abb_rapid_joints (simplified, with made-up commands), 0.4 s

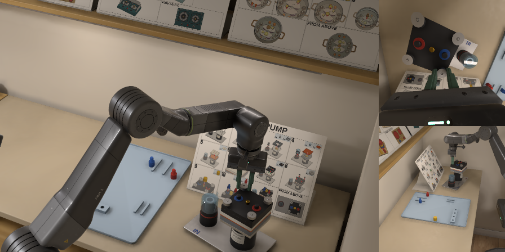R joints 39 51 52 0 77 139, 523 -455 189, 0 0 -100, -4 100 0, 23. Torso joints 533. Base. Camera -710 -540 1219, 81 17 -56, 23 -97 4
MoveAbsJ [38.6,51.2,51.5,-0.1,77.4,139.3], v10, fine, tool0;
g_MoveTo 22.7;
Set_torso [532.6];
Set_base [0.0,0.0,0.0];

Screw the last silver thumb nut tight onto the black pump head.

MoveAbsJ [38.6,51.2,51.6,0.0,77.3,156.1], v10, fine, tool0;
g_MoveTo 37.7;
